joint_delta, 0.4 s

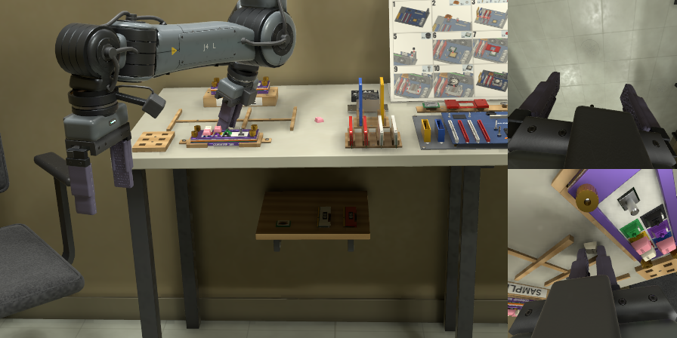R joints 44 33 -111 97 -24 -63 -38, 319 -150 22, 38 -10 -92, 25 97 0, 16. L joints -1 2 70 101 5 -103 -75, 166 627 169, 0 0 -100, 0 -100 0, 94. Torso joints 584. Base. Camera -470 1595 616, 36 -87 -35, -93 -37 -5

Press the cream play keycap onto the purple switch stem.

R497493500493502500500515 B500500500
